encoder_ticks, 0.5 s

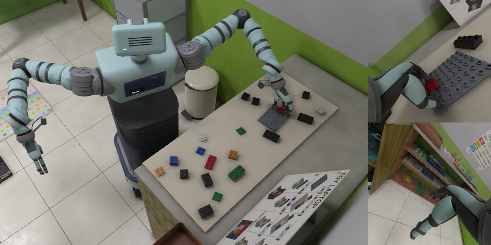R joints -56 50 66 134 107 -63 11, 264 -498 823, 0 0 -100, 100 0 0, 81, tips 13 -10 103, 18 89 104, 3 90 105. L joints 116 134 -117 118 -116 36 -147, 444 535 839, 17 -10 -98, -92 -37 -12, 16, tips 14 -19 91, 14 -59 92, 6 -37 56. Torso joints 112. Base. Camera 1049 -216 1892, -55 24 -80, 41 91 0
1413,2621,2793,3568,3261,1334,2173,81,13,-10,103,18,89,104,3,90,105,3365,3575,722,3385,729,2460,376,16,14,-19,91,14,-59,92,6,-37,56,112,0,0,2048

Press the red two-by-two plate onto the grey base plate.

1412,2621,2794,3568,3262,1334,2173,81,13,-10,103,18,89,104,3,90,105,3329,3542,792,3387,701,2576,350,13,15,-21,91,14,-56,92,5,-37,62,112,0,0,2048
